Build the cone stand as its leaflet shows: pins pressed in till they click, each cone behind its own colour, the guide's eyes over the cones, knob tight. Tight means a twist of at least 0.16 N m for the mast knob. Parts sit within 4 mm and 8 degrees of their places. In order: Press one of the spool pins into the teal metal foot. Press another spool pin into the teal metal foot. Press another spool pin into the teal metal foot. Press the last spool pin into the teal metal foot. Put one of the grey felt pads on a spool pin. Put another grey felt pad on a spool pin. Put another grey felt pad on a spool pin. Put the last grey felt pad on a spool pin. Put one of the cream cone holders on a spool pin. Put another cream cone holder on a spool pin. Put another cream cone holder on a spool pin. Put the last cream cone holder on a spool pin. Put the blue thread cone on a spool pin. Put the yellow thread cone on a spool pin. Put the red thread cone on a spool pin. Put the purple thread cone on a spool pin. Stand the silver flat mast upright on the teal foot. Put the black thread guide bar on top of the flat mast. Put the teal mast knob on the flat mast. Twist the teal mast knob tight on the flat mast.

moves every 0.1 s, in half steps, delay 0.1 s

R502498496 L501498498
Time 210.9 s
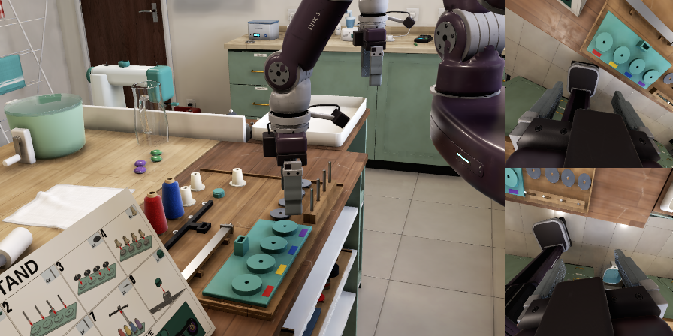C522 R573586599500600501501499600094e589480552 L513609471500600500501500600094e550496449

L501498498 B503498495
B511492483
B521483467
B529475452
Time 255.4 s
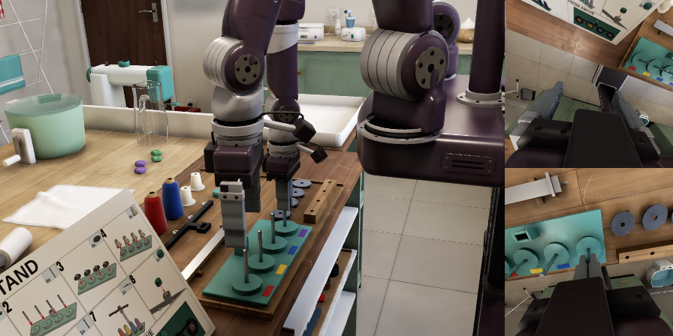C522 R513643535499600500538500593007e523517537 L492596425500600500521499598094e525479443

R504512502
R504510502
hold
hold
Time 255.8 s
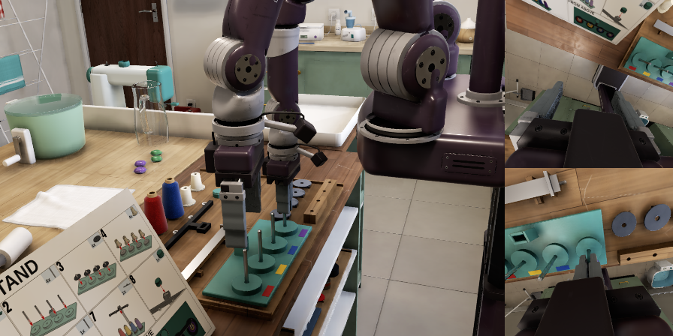C522 R513644535499600500538500593007e524519537 L492596425500600501521499598094e525479443

hold
R504504502
R504496502
hold
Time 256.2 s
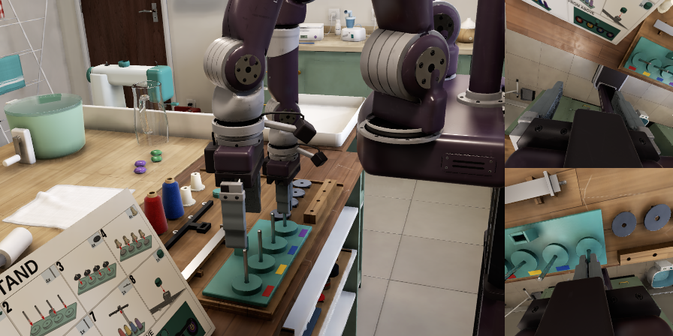C522 R513644535499600500538500593007e524519537 L492596425500600501521499598094e525479443

hold
hold
R504496502500500500540
R504496502500500500540
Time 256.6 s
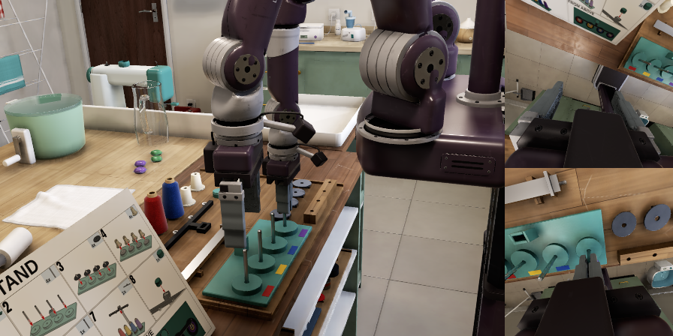C522 R513644535499600500538500593007e525519537 L492596425500600500521500598094e525479443

R502496501500500500540
R502498501500500500515
R502498501
hold
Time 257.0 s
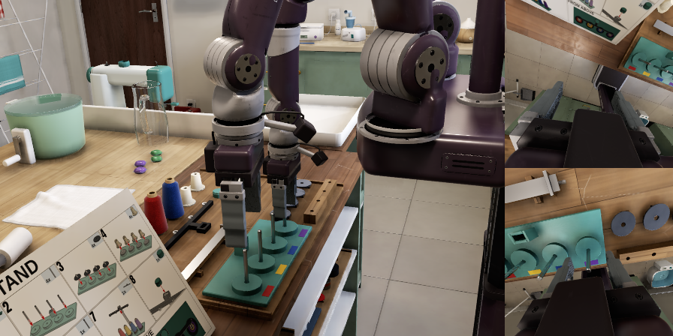C522 R513644535499600500538500593062e524518537 L492596425500600500521500598094e525479443

R502494501
R502478501e496480500 Le500498500
R502460501e500462500 Le500500500
R502446501e511450501 Le502500501
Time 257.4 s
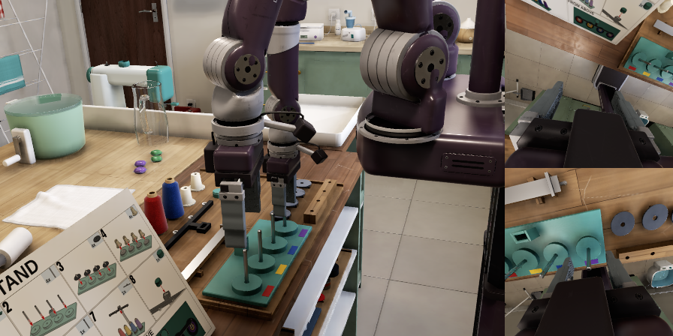C522 R513642535499600500538500593062e524516537 L492596425500600500521500598094e525479443

R502440501500502500500e523446503
R501462510500514500500
R503488520501526498500
R501504523500532500500
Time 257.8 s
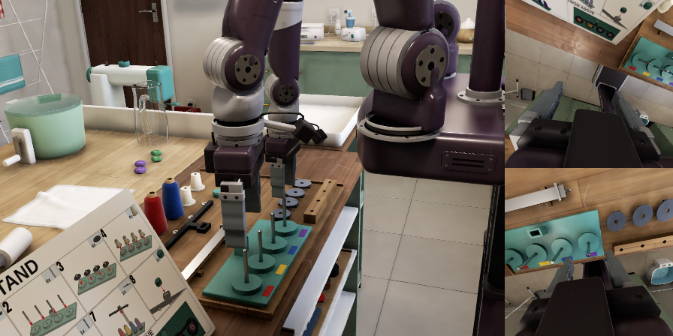C522 R513631536499600500542500591062e528506538 L492596425500600501521499598094e525479443

R500510525500536500500
R502512526500536500500
R502512526500536500500
R503514524500536500500
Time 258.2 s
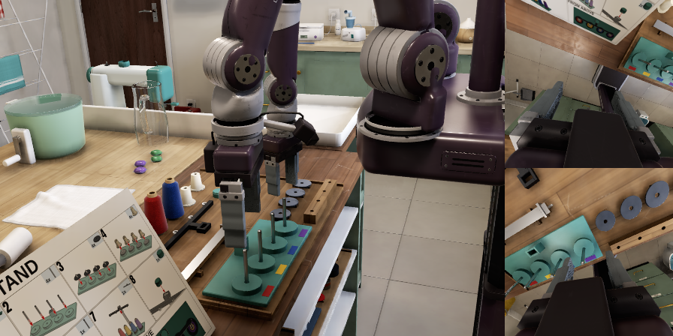C522 R513633541499600500564500577062e527508543 L492596425500600500521499598094e525479443

R503514524500536500500
R503514524500534500500
R502514526500534500500
R502514526500536500500
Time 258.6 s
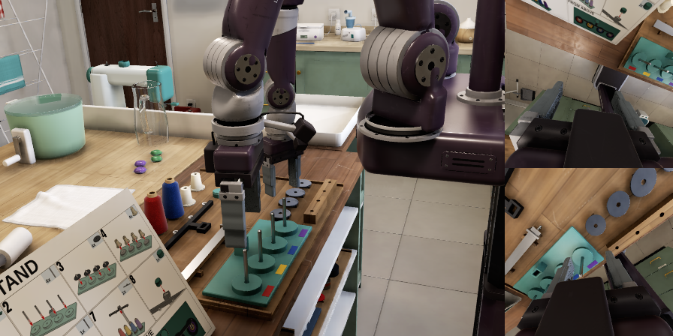C522 R513636547500600500583500556062e525511547 L492596425500600500521499598094e525479443

R501514523500536500500
R503516524500534500500
R503516524502534501500
R502516526502536501500
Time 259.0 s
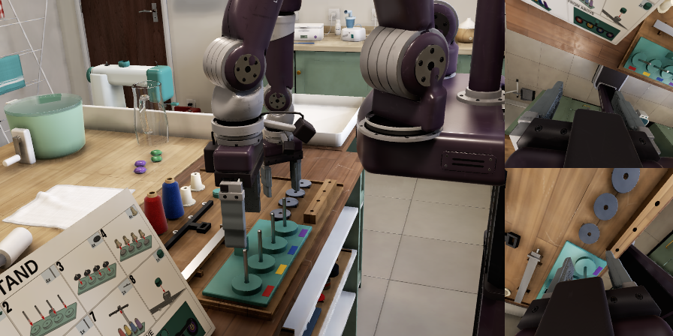C522 R512640552501600500595500532062e524515552 L492596425500600500521499598094e525479443

R503518524502536501500
R502518522500532500500
R501516519500526500500
R501516514502518501500
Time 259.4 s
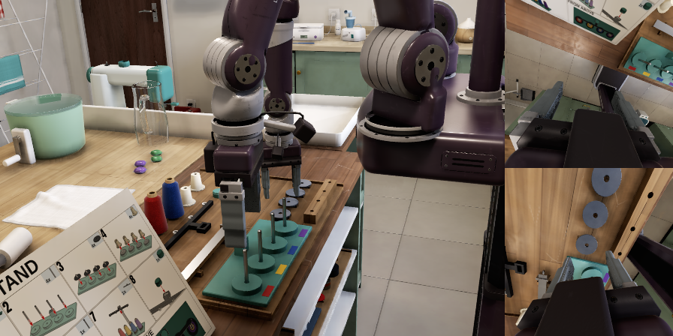C522 R512644557501600500600499506062e523519556 L492596425500600500521500598094e525479443

R502516508501510503500
R504512502
R502508501500500500500
hold
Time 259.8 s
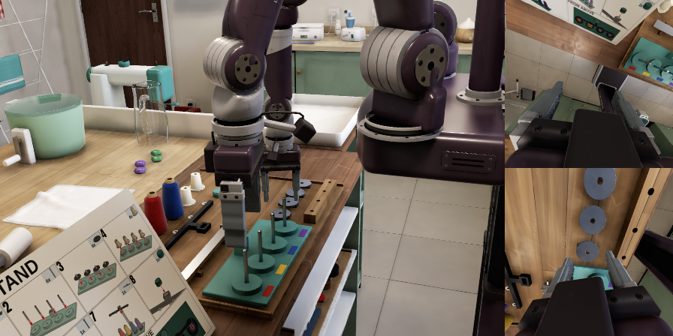C522 R512648559500600500600500496062e522523558 L492596425500600500521500598094e525479443

hold
hold
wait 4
R501512498
R499524497
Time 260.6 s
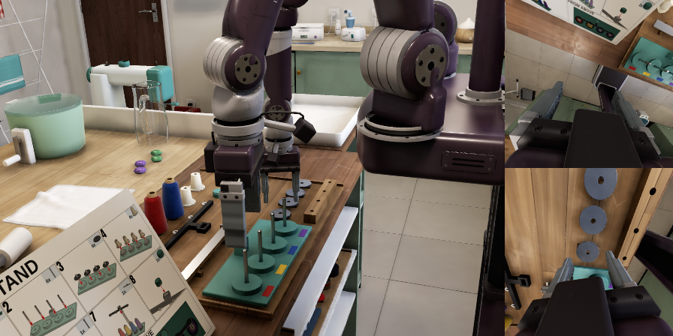C522 R512649559500600500600500497062e522523558 L492596425500600500521500598094e525479443

R499530497
R501532498
R500528500
R502520501
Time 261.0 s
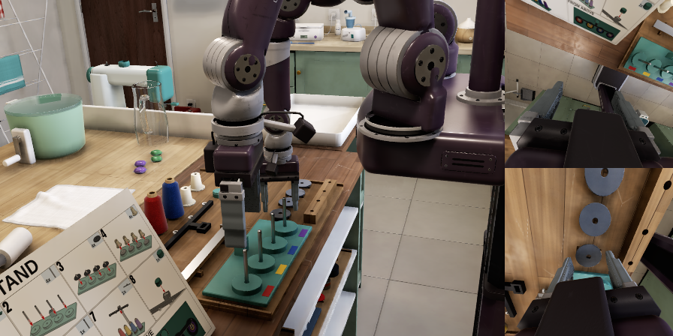C522 R511655558501600500600499497062e520530557 L492596425500600500521500598094e525479443

R504510500
hold
hold
R502498501500500500460
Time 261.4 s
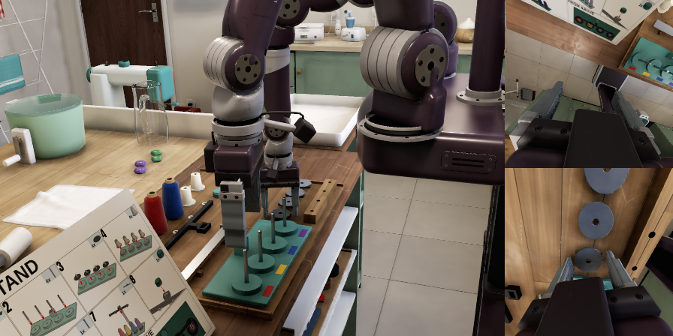C522 R511658558500600500600500497062e520533557 L492596425500600500521500598094e525479443

R502498501500500500460
R502498501500500500460
R502500501500500500490
R502496501500500500490
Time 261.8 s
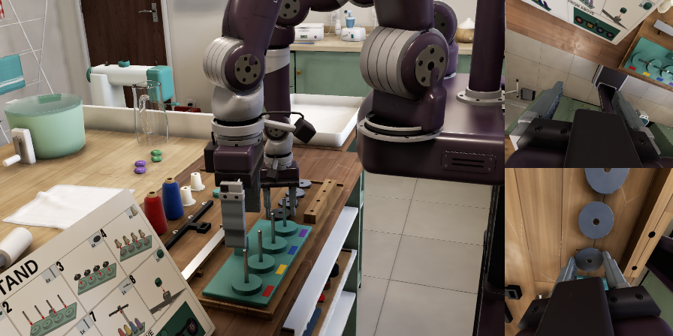C522 R511658558500600500600500497050e520532557 L492596425500600500521500598094e525479443

R502482501500500500490
R502470501
R504466502
R504470500
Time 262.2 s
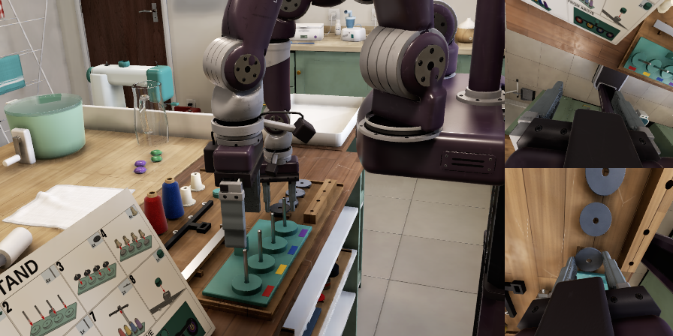C522 R511654558500600500600500497050e521529557 L492596425500600500521500598094e525479443

R503482499
hold
hold
hold
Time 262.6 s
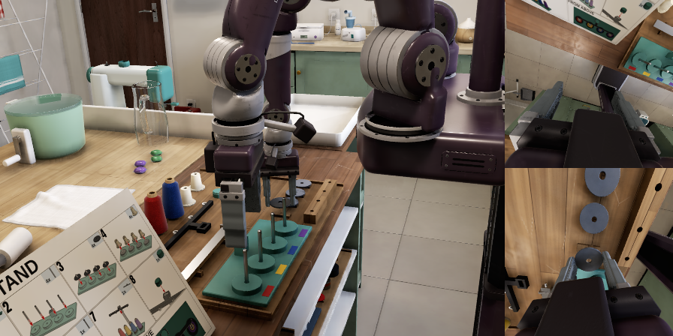C522 R511651558501600500600499497050e522525557 L492596425500600500521500598094e525479443

R502478501
R500454500
R499434490
R496424473
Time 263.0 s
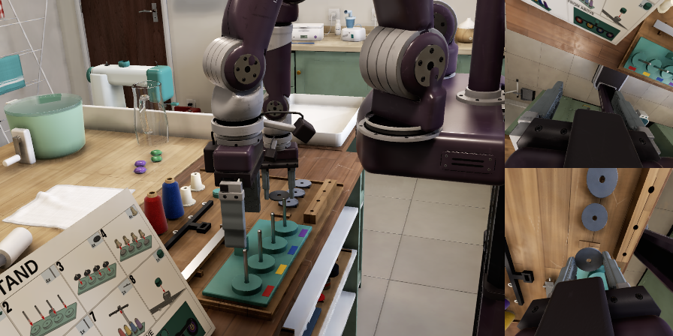C522 R511644558500600500600500497050e523521557 L492596425500600500521500598094e525479443

R486438442
R474458413
R471478398
R470488392
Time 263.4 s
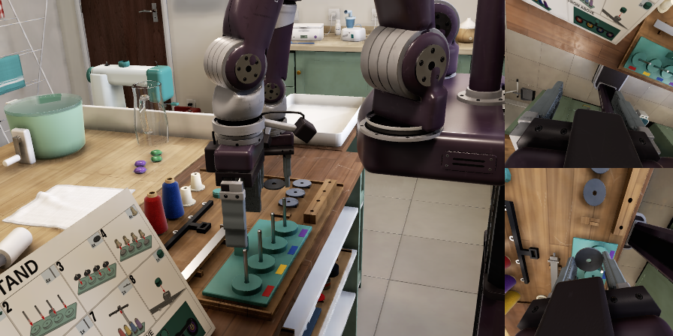C522 R507632543500600501600500497050e527509546 L492596425500600500521500598094e525479443

R471492393
R471492393
R471494393499500502500
R471492393
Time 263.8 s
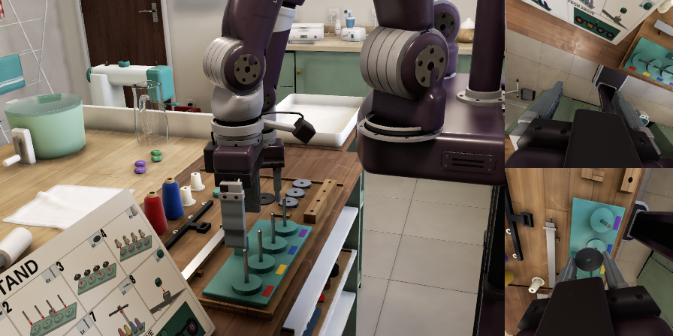C522 R500630520501600501600499497050e527510530 L492596425500600500521500598094e525479443

R471492393
R470494395
R473500403
R479504418
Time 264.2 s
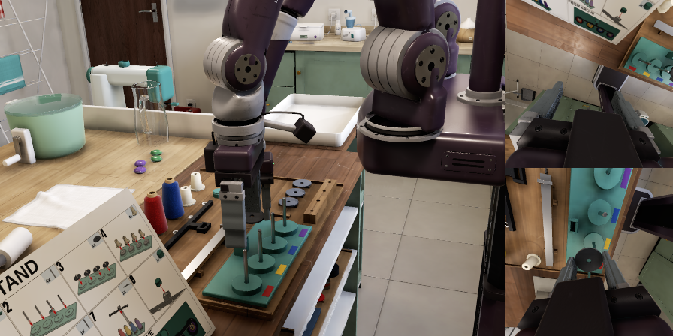C522 R494629496500600501600500497050e529515516 L492596425500600500521500598094e525479443

R487512448
R495518475
R499518493
R503510499
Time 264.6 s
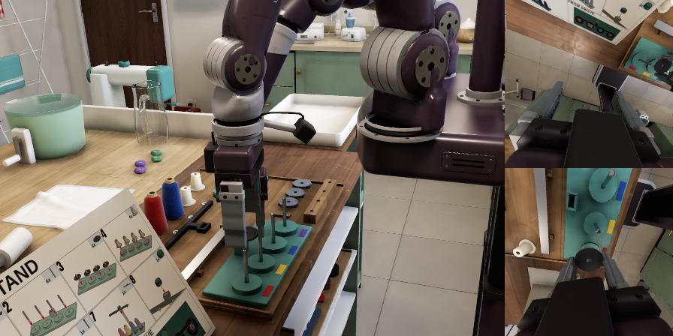C522 R491632486500600500600500497050e529522509 L492596425500600500521500598094e525479443

R502504501
hold
hold
hold
hold
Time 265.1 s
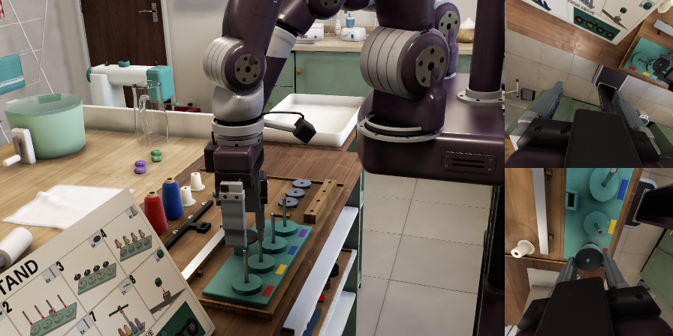C522 R491634486500600500600500497050e528523509 L492596425500600500521499598094e525479443

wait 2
R502498488
R503500474
R502500471
R501500473
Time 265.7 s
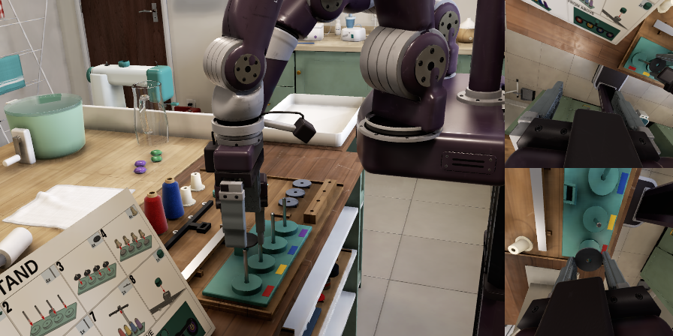C522 R491634483501600500600499497050e529524508 L492596425500600500521500598094e525479443

R501500482
R503500490
R503500495
R503504499
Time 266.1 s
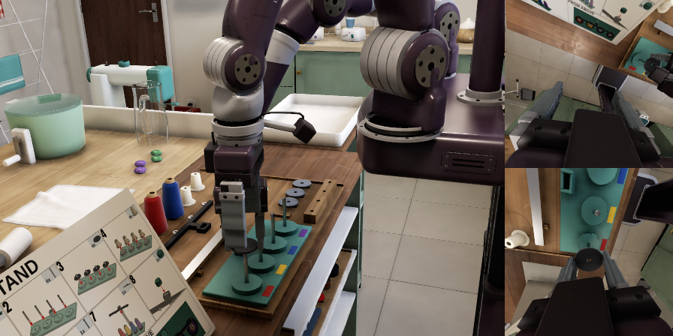C522 R491634479500600500600500497050e529526505 L492596425500600500521500598094e525479443

R502508501
R502512501
R504520502
R504530502
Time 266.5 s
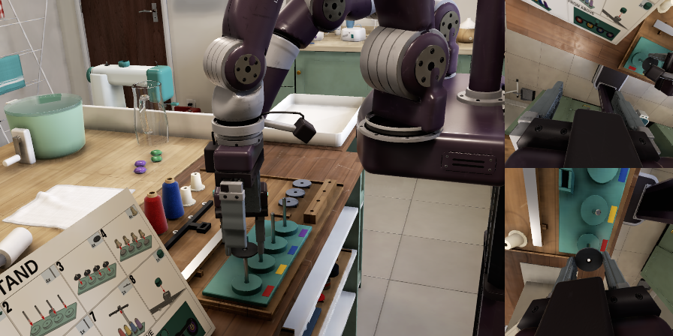C522 R491637479500600500600500497050e529528505 L492596425500600500521500598094e525479443

R504542502
R502552501
R502550501
R502542501
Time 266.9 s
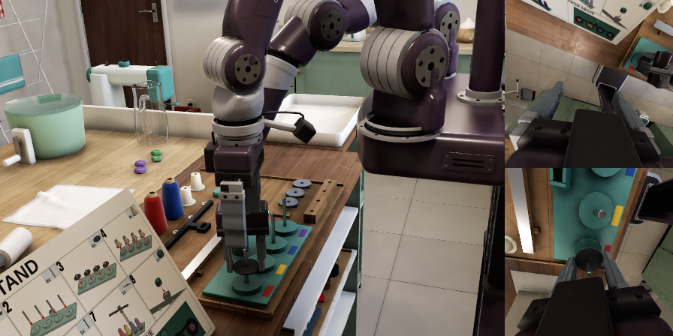C522 R491647479501600500600499497050e528536504 L492596425500600500521500598094e525479443

R502532501
R504520502
R504508502
hold
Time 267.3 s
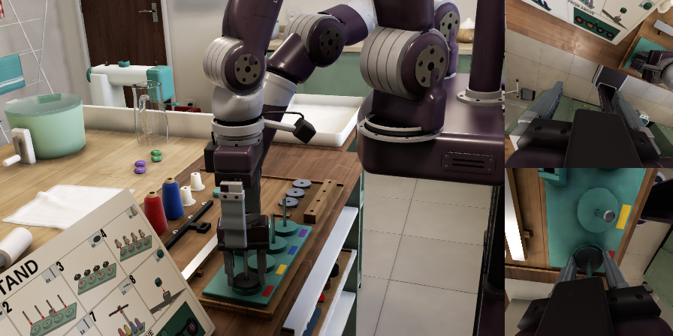C522 R491653479500600500600500497050e527543504 L492596425500600500521500598094e525479443

hold
R502500501500502500514
R502500501500502500512
R502494501
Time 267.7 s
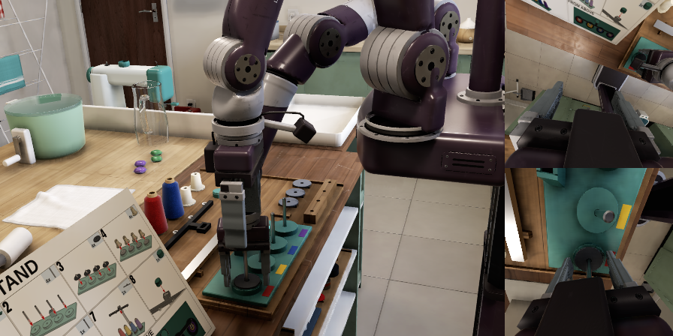C522 R491654479500600500600500496063e527544504 L492596425500600500521500598094e525479443

R502478501
R504460502
R502440501
R503426504
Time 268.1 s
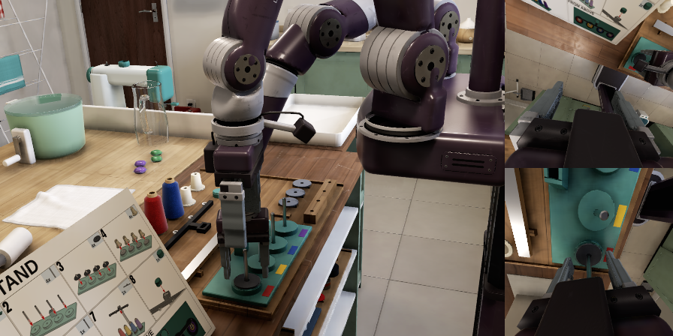C522 R491648479500600500600500496062e527539504 L492596425500600500521499598094e525479443

R511424526
R519430553
R524454577
R530478596
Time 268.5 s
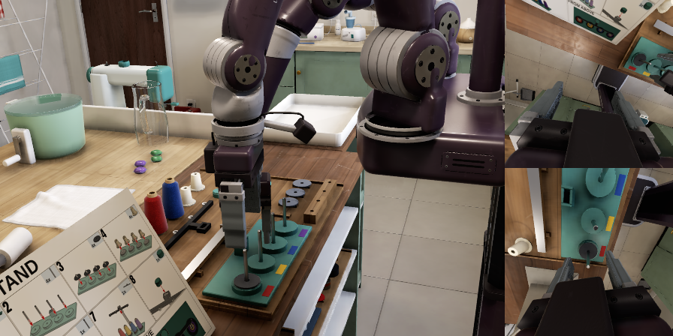C522 R493632486499600499600501496062e529523508 L492596425500600501521499598094e525479443

R533490602
R533496602
R533500602
R533500602
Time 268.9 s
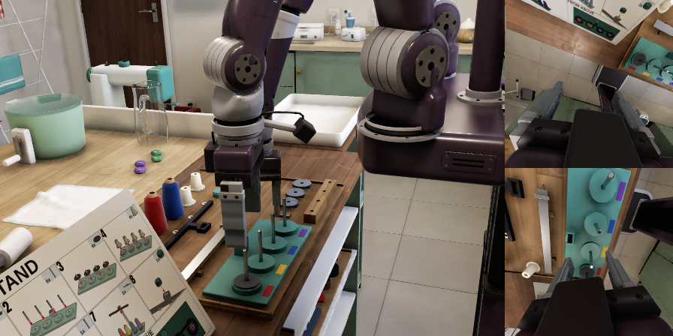C522 R499631509500600499600500496062e529513520 L492596425500600501521499598094e525479443

R533498602
R533498602
R533500602
R534500605
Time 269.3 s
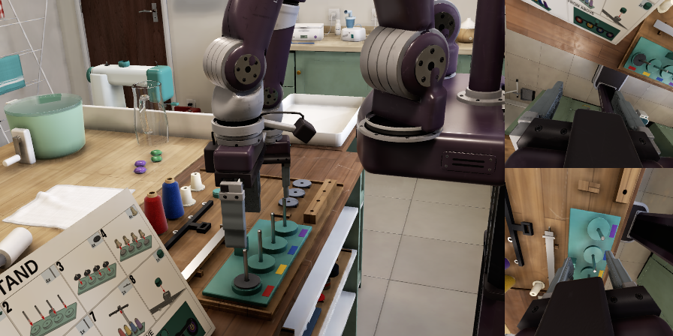C522 R505631531500600500600500496062e528509534 L492596425500600501521499598094e525479443

R533498602500500500500
R533498602
R533502602
R533506602
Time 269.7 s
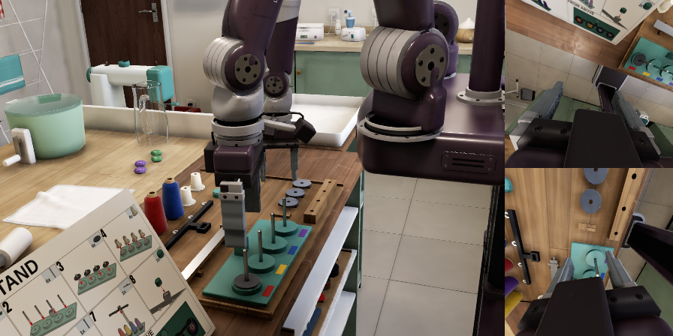C522 R512631553500600499600500496062e529507551 L492596425500600501521499598094e525479443

R533520600
R530538587
R521558554
R508566523
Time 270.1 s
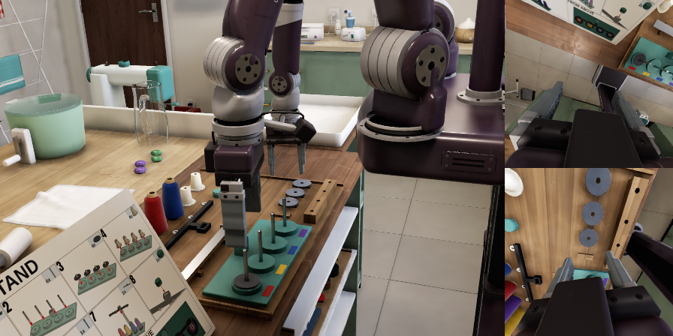C522 R517637573500600499600500496062e531511568 L492596426500600501521499598094e525479443

R503554506
R504532500
R504518500
R504510502
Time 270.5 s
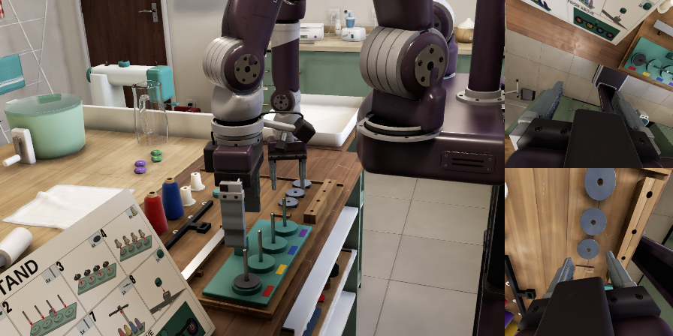C522 R518647574500600500600500496062e527521571 L492596425500600500521500598094e525479443

R502504501
hold
hold
hold
